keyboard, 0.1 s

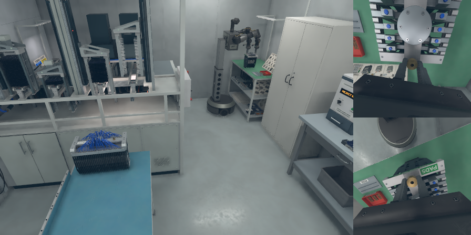R 1293 975 3963, 0 100 1, 1 0 100, 25. L 1453 976 3982, 0 100 0, 6 0 100, 26. Base. Camera 1252, 0 51 86, 100 1 0

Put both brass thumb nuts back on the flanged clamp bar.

R> f2 x25 L> f2 x26
